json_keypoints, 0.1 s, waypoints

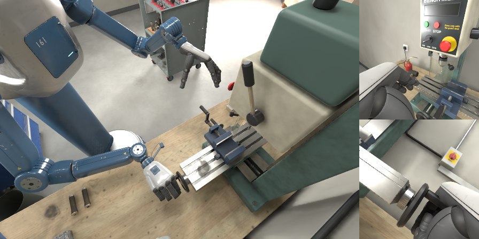R 761 -357 97, 61 -42 -68, 55 -39 74, 0, tips 30 62 114, 27 58 167, 8 62 106, -14 57 94, -31 55 84. L 768 95 372, 16 -56 -81, -98 -17 -7, 136, tips 21 16 175, 30 -149 177, 6 -149 178, -18 -150 173, -40 -147 146. Camera 825 -489 921, -16 55 -82, 97 23 -3
{"right": {"points": [688.2, -307.0, 178.5, 755.4, -353.6, 90.1, 766.4, -361.3, 104.8], "thumb": [30.2, 62.3, 114.2], "index": [27.0, 57.6, 167.3], "middle": [8.5, 61.8, 105.8], "ring": [-13.9, 57.3, 93.8], "little": [-31.4, 54.8, 84.3]}, "left": {"points": [749.3, 162.6, 469.9, 691.1, 82.2, 366.6, 844.8, 108.7, 377.8], "thumb": [21.3, 15.7, 175.2], "index": [29.8, -148.8, 176.8], "middle": [5.7, -149.0, 177.9], "ring": [-17.8, -149.9, 172.6], "little": [-39.9, -147.1, 145.8]}}

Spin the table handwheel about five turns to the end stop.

{"right": {"points": [680.9, -302.9, 166.4, 749.4, -349.2, 78.8, 760.4, -356.8, 93.7], "thumb": [30.2, 62.4, 114.2], "index": [24.8, 56.5, 166.0], "middle": [8.6, 62.0, 107.0], "ring": [-13.9, 56.6, 94.3]}, "left": {"points": [750.4, 162.2, 469.2, 691.8, 81.5, 366.4, 845.4, 108.1, 376.7], "thumb": [21.3, 15.4, 175.3], "index": [30.1, -148.7, 177.0], "little": [-39.9, -147.0, 145.9]}}
